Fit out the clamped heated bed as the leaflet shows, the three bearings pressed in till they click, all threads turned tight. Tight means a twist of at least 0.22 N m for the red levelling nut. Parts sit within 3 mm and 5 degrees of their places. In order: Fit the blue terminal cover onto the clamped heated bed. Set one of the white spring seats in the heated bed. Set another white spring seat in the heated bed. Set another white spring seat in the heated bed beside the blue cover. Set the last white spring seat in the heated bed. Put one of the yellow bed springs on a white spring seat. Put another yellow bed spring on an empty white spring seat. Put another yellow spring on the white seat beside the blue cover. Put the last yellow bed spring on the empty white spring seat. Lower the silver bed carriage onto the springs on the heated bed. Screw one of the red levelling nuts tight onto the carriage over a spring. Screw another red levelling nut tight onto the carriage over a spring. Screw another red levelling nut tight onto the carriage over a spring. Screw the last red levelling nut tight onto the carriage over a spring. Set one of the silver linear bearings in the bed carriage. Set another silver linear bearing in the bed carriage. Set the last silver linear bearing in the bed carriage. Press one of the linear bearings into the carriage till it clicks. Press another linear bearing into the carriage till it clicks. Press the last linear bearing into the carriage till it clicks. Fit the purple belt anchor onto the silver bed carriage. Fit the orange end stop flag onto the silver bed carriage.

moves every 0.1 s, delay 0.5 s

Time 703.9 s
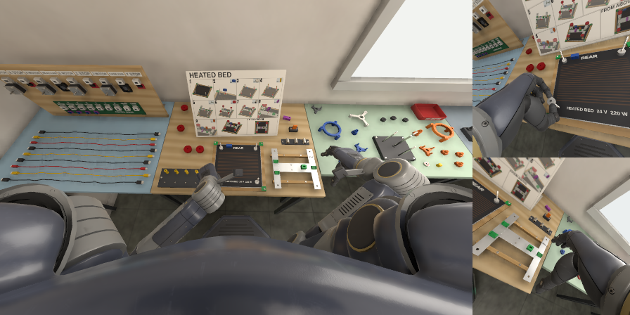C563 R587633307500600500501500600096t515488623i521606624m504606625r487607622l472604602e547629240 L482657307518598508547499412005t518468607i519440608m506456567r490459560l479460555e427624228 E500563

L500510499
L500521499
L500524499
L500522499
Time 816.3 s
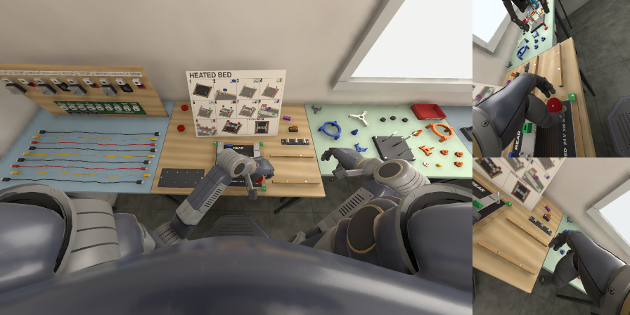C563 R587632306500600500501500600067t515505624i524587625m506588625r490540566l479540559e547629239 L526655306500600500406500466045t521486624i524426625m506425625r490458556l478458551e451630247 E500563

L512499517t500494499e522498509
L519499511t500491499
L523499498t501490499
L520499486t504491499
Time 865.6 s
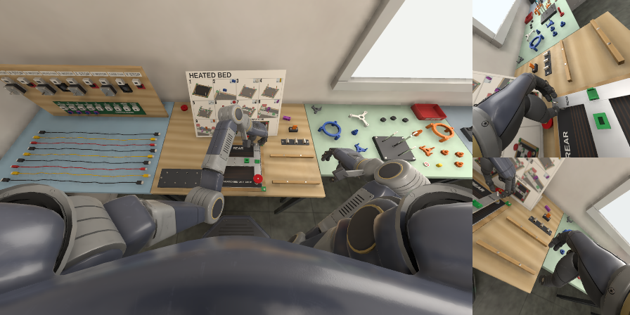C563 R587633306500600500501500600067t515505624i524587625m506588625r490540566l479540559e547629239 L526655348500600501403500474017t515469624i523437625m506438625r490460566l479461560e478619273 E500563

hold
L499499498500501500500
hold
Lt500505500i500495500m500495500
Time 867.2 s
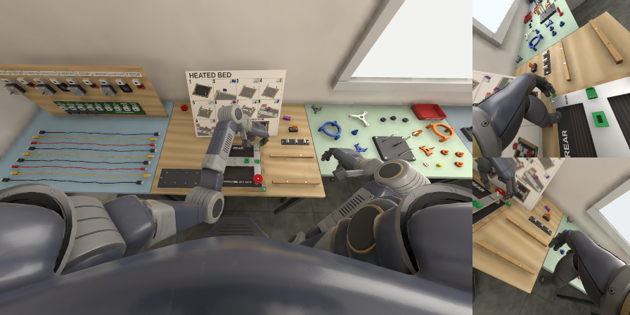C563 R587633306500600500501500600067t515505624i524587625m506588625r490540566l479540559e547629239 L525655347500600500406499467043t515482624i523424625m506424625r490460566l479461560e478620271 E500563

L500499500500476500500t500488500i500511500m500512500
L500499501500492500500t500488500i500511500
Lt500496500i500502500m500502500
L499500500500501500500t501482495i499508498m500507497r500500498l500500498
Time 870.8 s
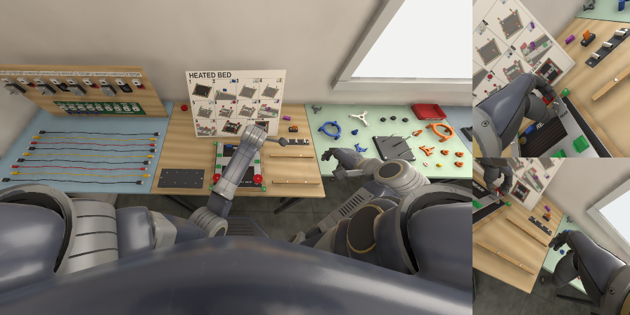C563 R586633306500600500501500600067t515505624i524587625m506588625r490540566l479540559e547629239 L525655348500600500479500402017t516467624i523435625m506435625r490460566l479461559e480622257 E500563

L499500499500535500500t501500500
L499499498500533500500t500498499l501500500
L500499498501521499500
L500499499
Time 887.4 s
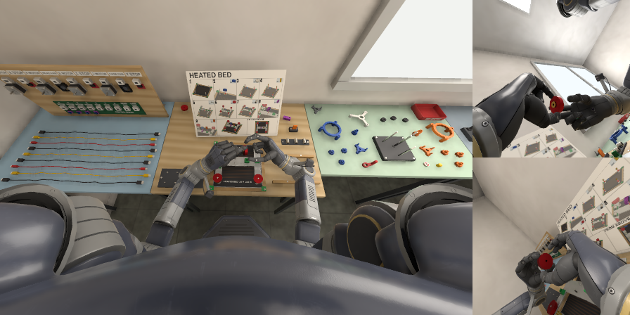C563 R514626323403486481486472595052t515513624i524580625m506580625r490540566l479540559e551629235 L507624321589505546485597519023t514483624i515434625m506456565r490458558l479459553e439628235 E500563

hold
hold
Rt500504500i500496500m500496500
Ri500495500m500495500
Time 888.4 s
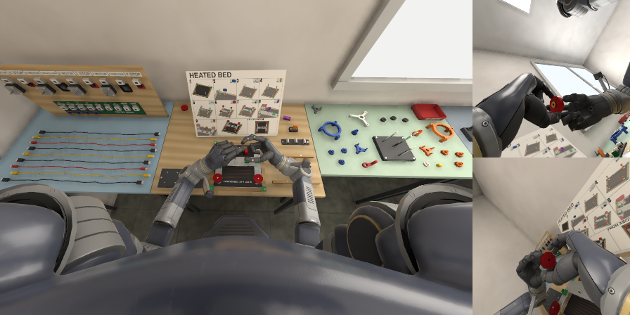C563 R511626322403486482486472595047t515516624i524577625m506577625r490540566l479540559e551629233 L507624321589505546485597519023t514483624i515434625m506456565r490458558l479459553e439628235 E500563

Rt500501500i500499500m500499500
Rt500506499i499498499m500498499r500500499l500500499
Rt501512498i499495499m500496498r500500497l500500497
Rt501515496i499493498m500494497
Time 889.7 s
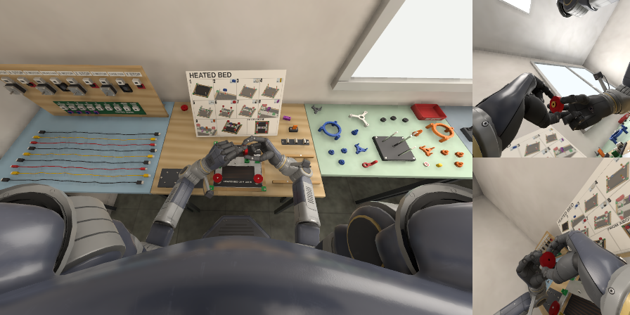C563 R511626322403486482486472595031t515523624i524569625m506568625r490540561l479540555e551629233 L507624321589505546485597519022t514482624i515434625m506456566r490458559l479459553e439628235 E500563

Lt500503500i500497500
Lt500504500i500496500
Rt502515497r500501499l500501499 L500500499t501510500i500485500m500500502r500500502l500501502
Lt501506500m500501505r500500503
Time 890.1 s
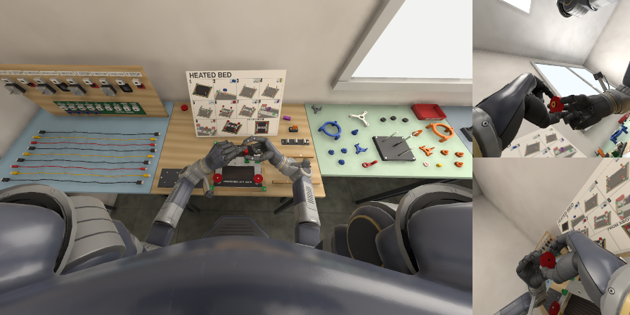C563 R511626322403486482486472595031t515523624i524569625m506568625r490541558l479540553e551629233 L507624321589505546485597519023t514483624i515434625m506456566r490458559l479459553e439628235 E500563

Lt501502500m500500506r500499503l501502503
Lm500500505r500500502l501502503
Lm500500503r500500502
Lm500500502l500500502
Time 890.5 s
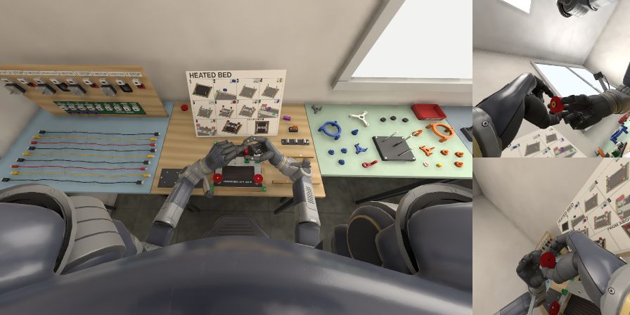C563 R511626322403486482486472595031t514523624i524569625m506568625r490541557l478541552e551629233 L507624321589505546485597519028t514486624i515430626m506456566r490458559l479459553e439628235 E500563

Lr500501502
Lm500500501l500500501
Ll500500501
L498499499r500501501
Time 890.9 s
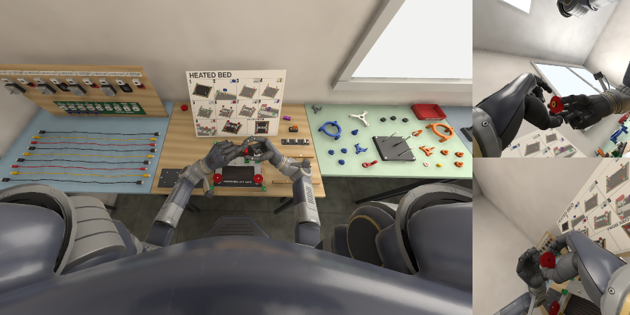C563 R511626322403486482486472595031t515523624i524569625m506568625r490542556l478542551e551629233 L507624321589505546485597519039t515491624i515417626m506456572r490457562l479461556e439628235 E500563

L490498497e494499498
L482497495r500501501e491498495
L479497496499500501500e492497493
L479497498498498504500
R502501502503498496500 L481498500496497509500
R503502505506497491500 L483498501494495512500
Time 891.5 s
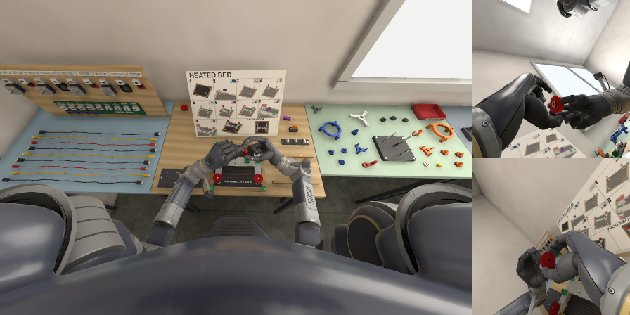C563 R511626322403486482486472595031t515523624i524569625m506568625r490542556l478542551e551629233 L507624321589505546485597519039t515491624i515417626m506456574r490459565l479461559e439628235 E500563

R504502508507496488500 L485499502492495514500
R505503509509495486500 L485500503492495515500
R506504510510495484500 L484500504492494515500
R506504509509495484500 L484499504492494515500e483492491
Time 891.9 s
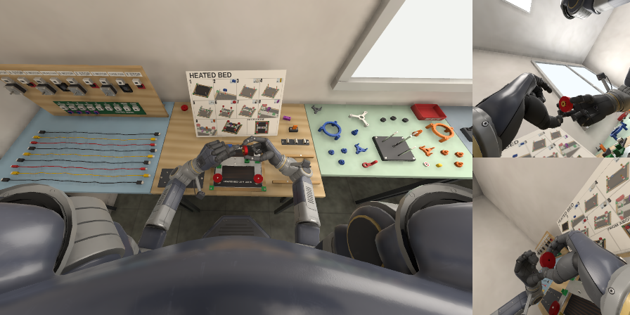C563 R511626322403486482486472595031t515523624i524569625m506568625r490542556l478542551e551629233 L499623321588508547482597518039t515491624i515417626m506456574r490460566l479461559e435627232 E500563

R505503509509495484500 L484499504492494515500e482492494
R504503509510495484500 L485499503493495515500e483492497
R504503508510494485500 L485500503493495515500e482492499
R505504508509494485500 L485500504492494515500
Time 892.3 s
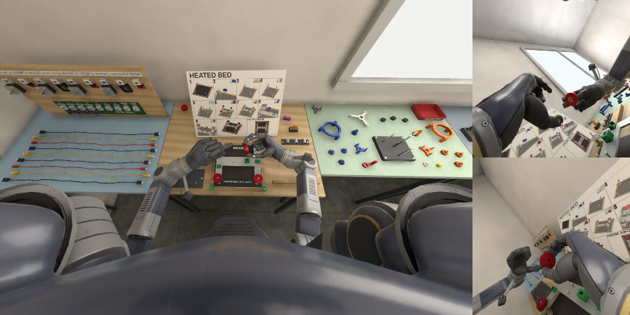C563 R513628326403505475475465590031t515522624i524569625m506568625r490542556l478542551e552630241 L491624322580531551461592505039t515491624i515417626m506456574r490460566l479461559e429624226 E500563

R504504508509495484500 L485500505492494515500
R504504508510495484500 L485500504492494515500
R504504508510495485500 L485500504492494515500
R504504508509495485500e508497515 L485500504493494515500e480493514
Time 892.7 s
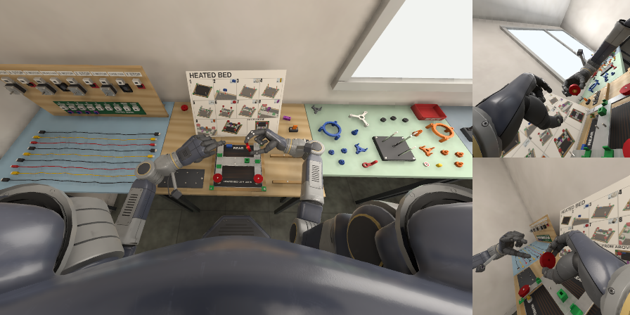C563 R516631330410532471459461582031t515522624i524569625m506568625r490542556l478542551e554630251 L483624324566555552441580491039t515491624i515417626m506456574r490460566l479461559e421621223 E500563

R504504508509495484500 L486500504492495515500e481493517
R504504508510495484500 L486500504492495515500e484494520
R503504508510494485500 L486501504492494515500e486495522
R503505507509494485500 L486502503492494515500e487496523
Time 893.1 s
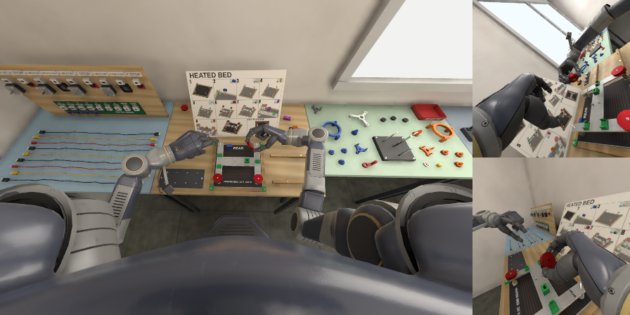C563 R518634334424557469443462573031t515522624i524569625m506568625r490542556l478542551e556629259 L476626327546574549425562476039t515491624i515417626m506456574r490460566l479461559e413617225 E500563

R503504507509495485500 L486501502492494515500e487495525
R503504506510495485500 L485501501492494515500
R502504505510495485500 L486502499492494515500
R502504505509495484500 L484502498493493513500
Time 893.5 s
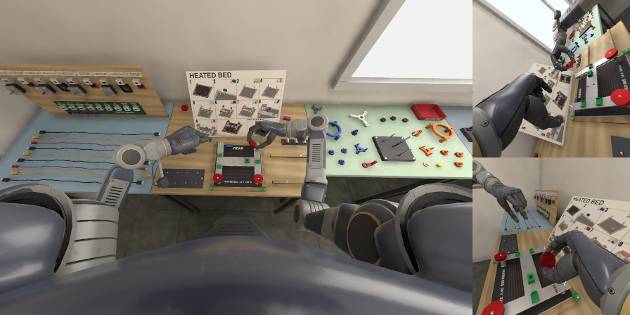C563 R520637338442577474429468563031t515522624i524569625m506568625r490542556l478542551e559627264 L468626329523588542416540464039t515491624i515417626m506456574r490460566l479461559e405614233 E500563

R502504505509495484500t503515497r500501500 L473503494493491505500
R501504504510495485500 L462505489492488496500
R501504503509495486500 L457506482492486493500
R502506504508496488500 L458505478492485492500
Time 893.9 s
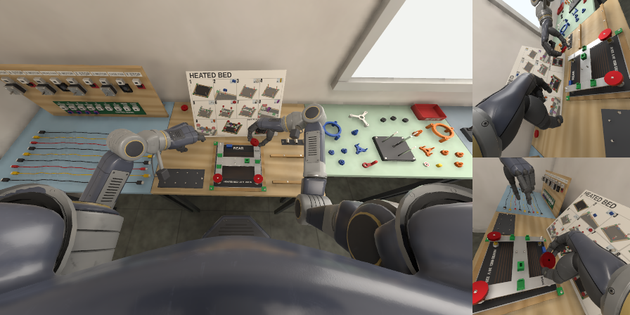C563 R523640342464591482418478552031t515522624i524569625m506568625r490542556l478542551e560626269 L461628330499595532413515453039t515491624i515417626m506456574r490460566l479461559e399612244 E500563

R503510506505497493500 L459505477492486492500
R504513506 L461506477492487493500
R504512503 L468505481493489495500
R502509501 L476503486495491496500
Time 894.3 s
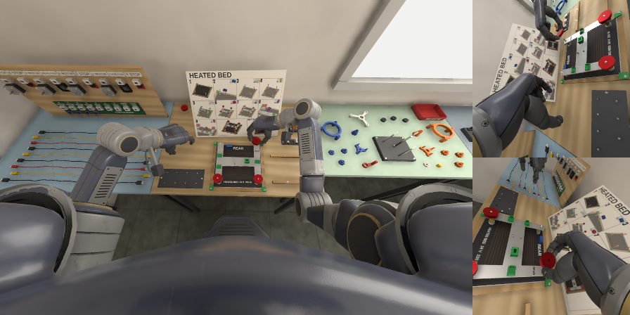C563 R524643345488599493410492543031t516522624i524569625m506568625r490543556l478542551e560625270 L448629327487597519420501440039t515491624i515417626m506456574r490460566l479461559e396609242 E500563

L487501492
L496500496499499500500
Rt500515497m500494498
R501500499
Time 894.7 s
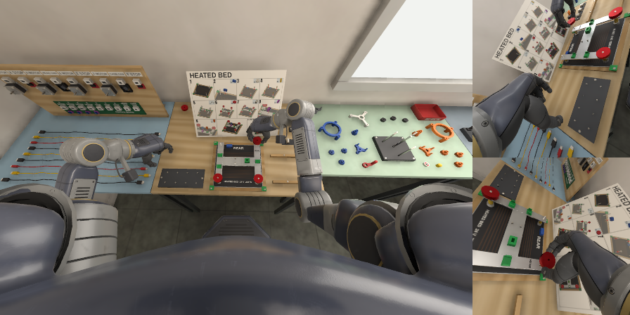C563 R526647348500600500408500539031t516522624i524569625m506568625r490543556l478542551e561625271 L430632318497600505435502424039t515491624i515417626m506456574r490460566l479461559e400608226 E500563

hold
hold
hold
hold
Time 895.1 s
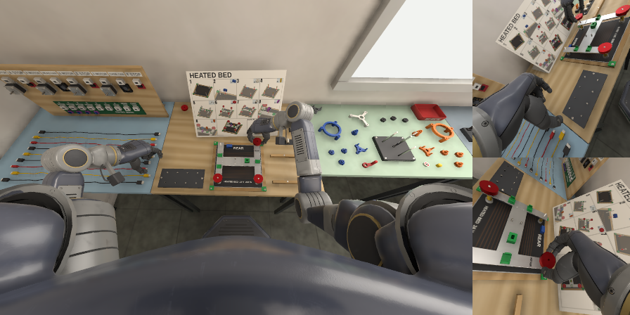C563 R526649348500600500408500539031t516522624i524569625m506568625r490543556l478542551e561625271 L423633314500600501441501419039t515491624i515417626m506456574r490460566l479461559e401607222 E500563

hold
hold
hold
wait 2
R501499499
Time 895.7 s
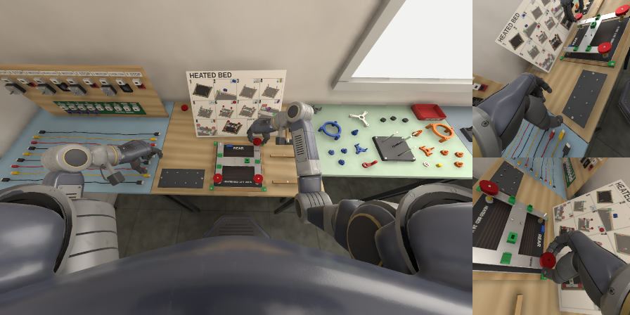C563 R526650348500600500408500539031t515522624i524569625m506568625r490543556l478542551e561625270 L423633314500600500441500419039t515491624i515417626m506456574r490460566l479461559e401607222 E500563

hold
hold
R501502499
R502504498
R501506498
R501507499
R501508499
R501510499
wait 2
R501501498
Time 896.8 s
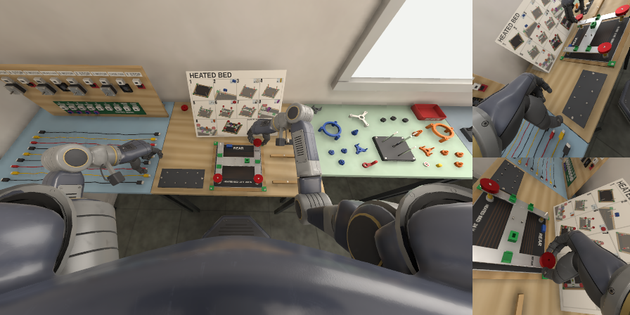C563 R527651348500600500408500539031t515522624i524569625m506568625r490543556l478542551e560626270 L424633314500600500441500419039t515491624i515417626m506456574r490460566l479461559e401607222 E500563

L501499498
hold
hold
R501498499
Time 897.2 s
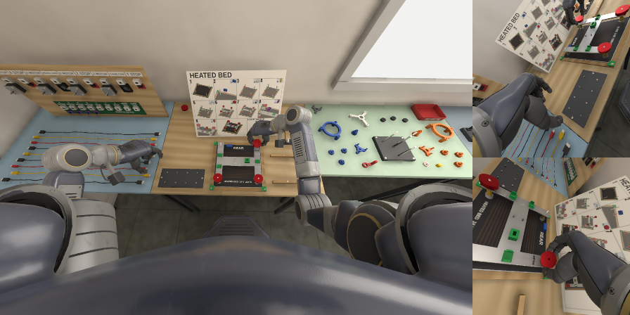C563 R527654348500600500408500539030t514523624i524569625m506567625r490543556l478542551e560626269 L424633314500600500441500419039t515491624i515417626m506456574r490460566l479461559e401607222 E500563

R501497499t504514497
R501495498
R501494498
R501495499
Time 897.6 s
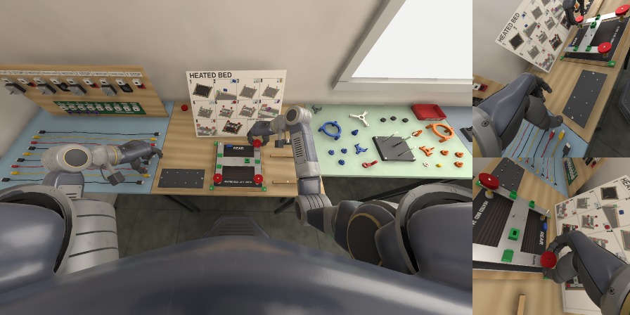C563 R527654348500600500408500539030t514523624i524569625m506568625r490543556l478542551e560626269 L424633314500600500441500419039t515491624i515417626m506456574r490460566l479461559e401607222 E500563

R500495499
R500495499
R501496499
R501497500
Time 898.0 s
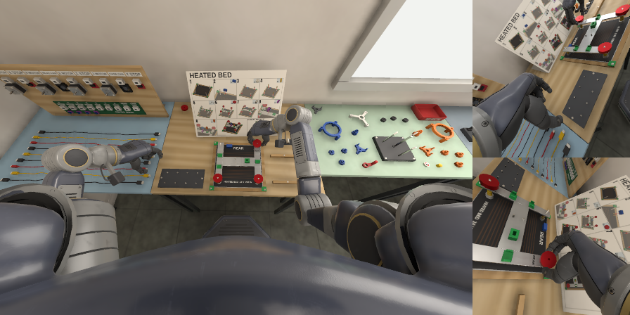C563 R527653348500600500408500539030t515523624i524569625m506568625r490543556l478542551e560626269 L424633314500600500441500419039t515491624i515417626m506456574r490460566l479461559e401607221 E500563

hold
hold
hold
hold
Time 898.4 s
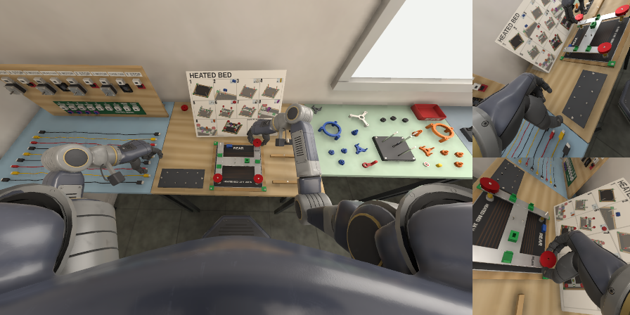C563 R526651348500600500408500539030t516523624i524569625m506567625r490543556l478542551e560626270 L424633314500600500441500419039t515491624i515417626m506456574r490460566l479461559e401607222 E500563

R501499499498500500500
R501499500495500500500
R500500501494500500500
R500500501494500500500
R501499500494500500500t501514496
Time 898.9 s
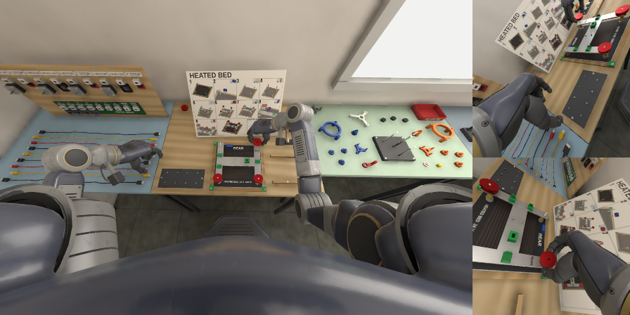C563 R527651348500600500408500539030t516523624i524569625m506567625r490543556l478542551e560626270 L424633314500600500441500419039t515491624i515417626m506456574r490460566l479461559e401607222 E500563

R501499500494500500500
R501500500494500500500
R501500501494500500500
R500501500
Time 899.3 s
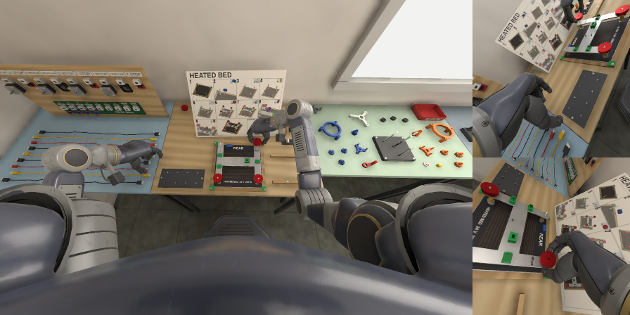C563 R527651348500600493408503539030t516523624i524569625m506567625r490543556l478542551e561625273 L424633314500600500441500419039t515491624i515417626m506456574r490460566l479461559e401607222 E500563

R500502499
R501505499
R501506499
R501507499
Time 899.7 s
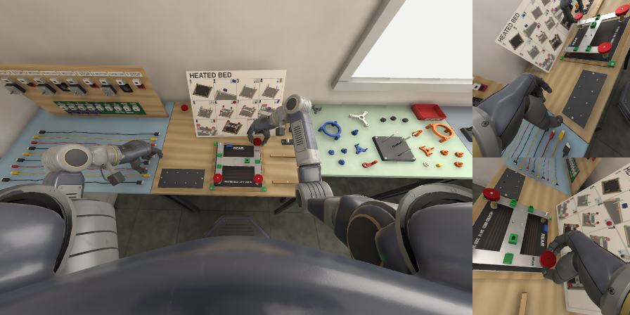C563 R527651348500599483408507538030t516523624i524569625m506567625r490543556l478542551e561623277 L424633314500600500441500419039t515491624i515417626m506456574r490460566l479461559e401607222 E500563

R501508499
hold
hold
hold
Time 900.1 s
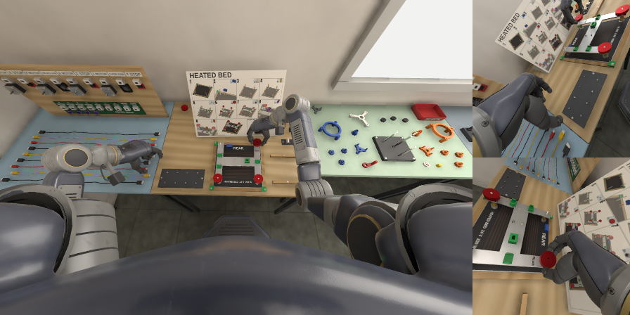C563 R527653348500598481408507538030t515523624i524569625m506567625r490543556l478542551e561622279 L424633314500600500441500419039t515491624i515417626m506456574r490460566l479461559e401607222 E500563

hold
hold
Rt500507499i500496499m500497499
Rt501500500i500499500m500499500
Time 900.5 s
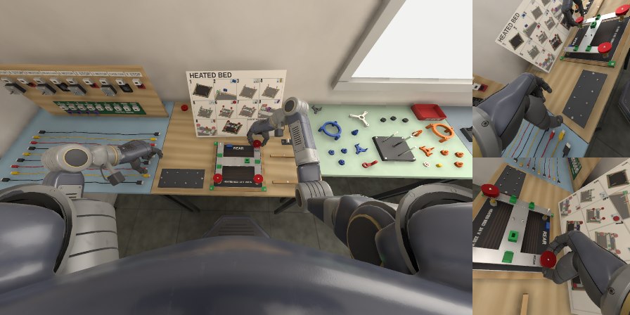C563 R527655348500598482408507538030t515523624i524569625m506567625r490543556l478542551e561622278 L424633314500600500441500419039t515491624i515417626m506456574r490460566l479461559e401607222 E500563

Rt500498500i500501500m500501500
Rt500497500i500503500m500503500
Rt500497500i500504500m500504500
Rt500496500i500505500m500507500r500499502l500499501
Rt500498500r500498504l501498505
Rr500499503l500499503
Ri499500500r500499506l501498504
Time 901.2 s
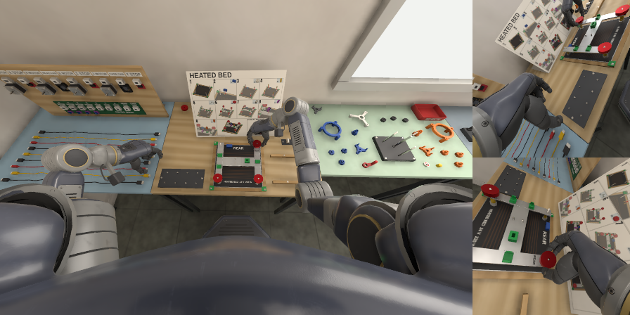C563 R527655348500598482408507538033t515522624i524571626m506568626r490543556l478542551e561622278 L424633314500600500441500419039t515491624i515417626m506456574r490460566l479461559e401607222 E500563

Rl501498503
Rr500499505
Rr500500502l500500502
R499499499502500500500r500500502
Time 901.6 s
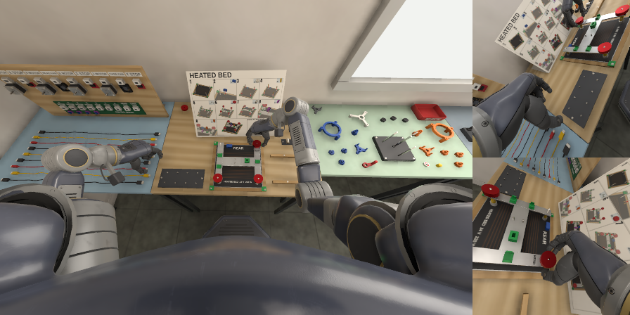C563 R527655348500598482408507538043t515518624i524576626m506575626r490542558l478541553e561622278 L424633314500600500441500419039t515491624i515417626m506456574r490460566l479461559e401607222 E500563

R497498498508500500500l500500501
R496498496512500500500l500500501
R496498496512500500500
R492498494509499500500
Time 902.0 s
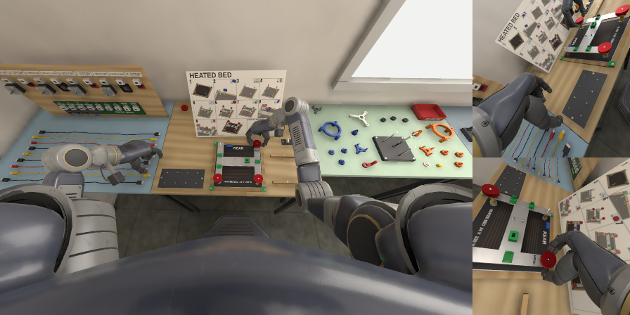C563 R527655348500598482408507538043t515518624i523576625m506576626r490540564l479538557e561622278 L424633314500600500441500419039t515491624i515417626m506456574r490460566l479461559e401607222 E500563

R486499489505499500500t501501501
R481500490t502504501
R477500499t503507500
R480500510t502510500
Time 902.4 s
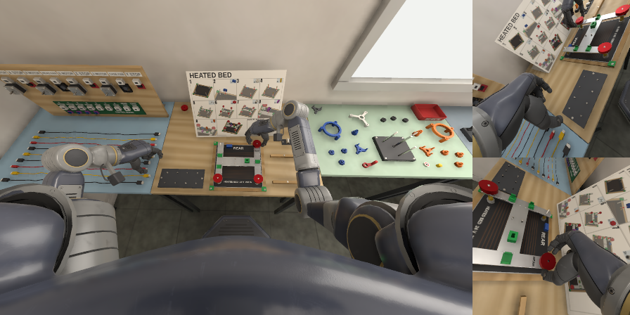C563 R525655348500600492408504539044t515517624i523576625m506576626r490540566l478539559e560625273 L424633314500600500441500419039t515491624i515417626m506456574r490460566l479461559e401607221 E500563

R489500519t498512499
R501499523t494510499
R513499521t491504499
R522500512t491498500
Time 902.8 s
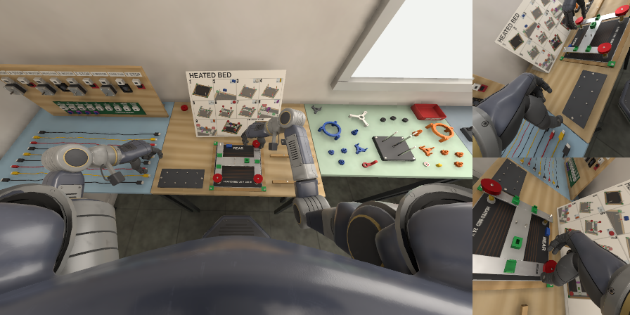C563 R520654346501600500408500538051t515510625i523576625m506576626r490540566l478539559e559627267 L423633314500600500441500419039t515491624i515417626m506456574r490460566l479461559e401607222 E500563

R526501499t493493501
R521501487t496490501
R512501478t500488502
R501501476t505489501
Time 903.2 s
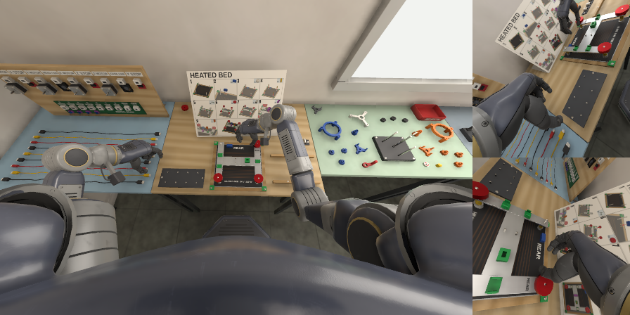C563 R515654352501600500408501539036t521525624i523576625m506576626r490540566l478539559e559624274 L424633314500600500441500419039t515491624i515417626m506456574r490460566l479461559e401607222 E500563

R489501478t509493501
R481500487t510498501
R477500499t509504500
R481500510t506508500
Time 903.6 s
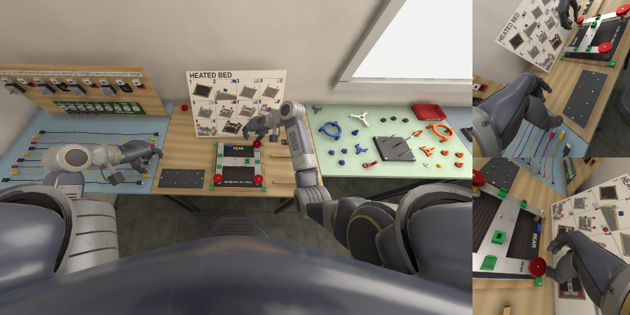C563 R523654353500600501408500539035t508526623i523576625m506576626r490540566l478539559e560624273 L424633313500600500441500419039t515491624i515417626m506456574r490460566l479461559e401607221 E500563

R489500519t501511500
R500499522t496511500
R513499521t493507500
R522500513t491500500
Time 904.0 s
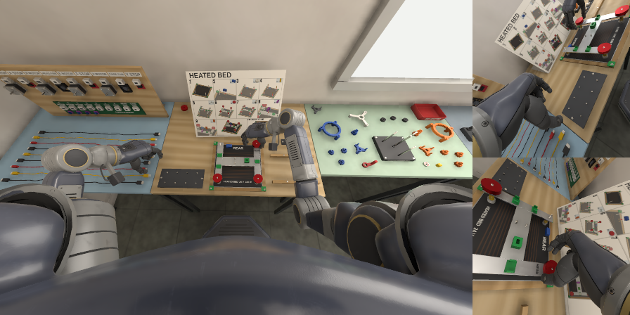C563 R520655346501600501408500538053t513508624i523576625m506576626r490540566l478539559e559627267 L423633314500600500441500419039t515491624i515417626m506456574r490460566l479461559e401607222 E500563

R527501500t489493500
R524502488t490488501
R515502478t495482502
R502502474t501483502
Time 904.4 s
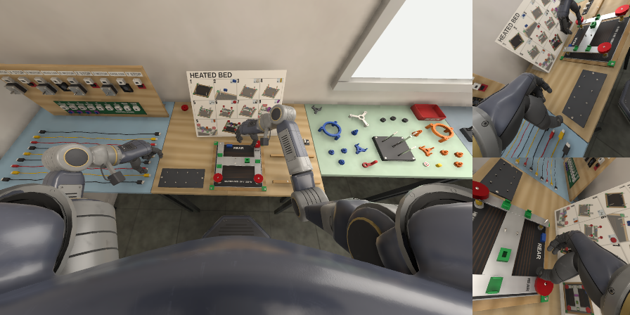C563 R515655352501600500408501539041t526521624i523576625m506576626r490540566l478539559e559624274 L424633314500600500441500419039t515491624i515417626m506456574r490460566l479461559e401607222 E500563

R489501477t506489502
R481500487t508496501
R477500500t507501501
R481500511t505506501
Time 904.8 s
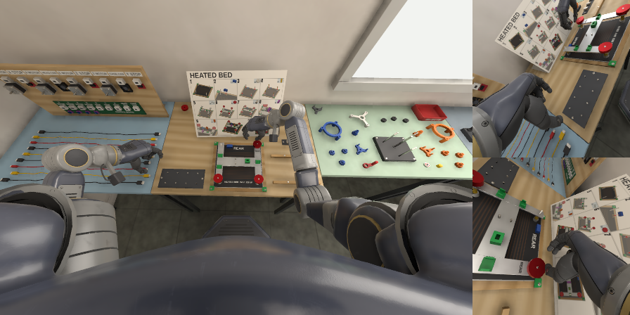C563 R523654354500600501408500539030t512531622i523576625m506576626r490540566l478539559e561624273 L424633313500600500441500419039t515491624i515417626m506456574r490460566l479461559e402607221 E500563

R490500519t502511500
R501500522t496514500
R513500522t490513499
R522500515t486505500
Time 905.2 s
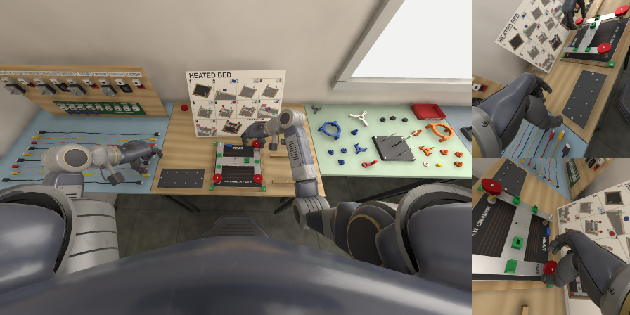C563 R520655346501600501408500538054t511507624i523576625m506576626r490540566l478539559e559627268 L423633314500600500441500419039t515491624i515417626m506456574r490460566l479461559e401607222 E500563

R527501502t487495501
R524502489t490489501
R515502477t495485502
R507501477t500485502
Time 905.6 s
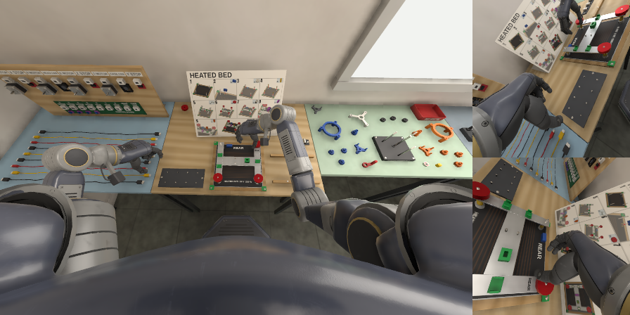C563 R515655352501600499408501539045t529516624i523576625m506576626r490540566l478539559e559625274 L424633314500600500441500419039t515491624i515417626m506456574r490460566l479461559e401607223 E500563

Rt506490502
Rt508496501
R500500500t506501500
Rt504504500
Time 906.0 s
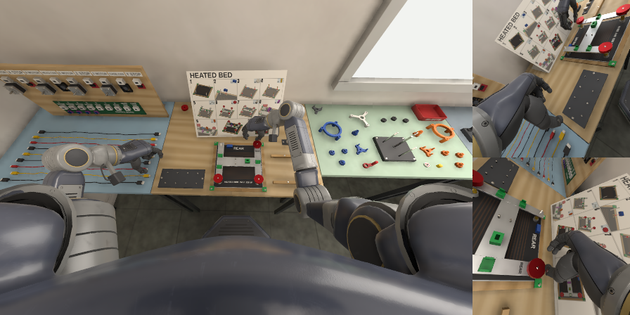C563 R523654353500600501408500539032t510529622i523576625m506576626r490540566l478539559e560624273 L424633313500600500441500419039t515491624i515417626m506456574r490460566l479461559e401607221 E500563

R497500496t502504500
R489500489t501505500
R481500490
R477500499t502508500
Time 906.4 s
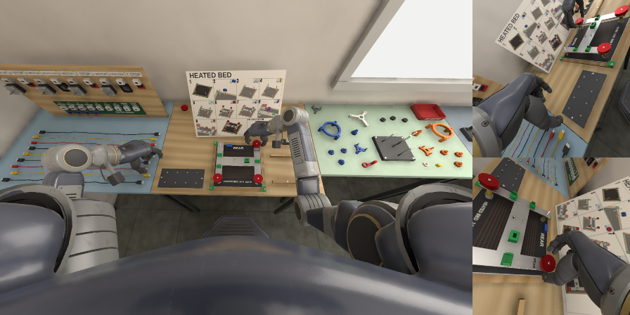C563 R524655348500600501408500538048t511513625i523576625m506576626r490540566l478539559e560626270 L424633314500600500441500419039t515491624i515417626m506456574r490460566l479461559e401607222 E500563

R481499510t501510499
R489499520t498511499
R501499523t494509499
R514500520t492503499
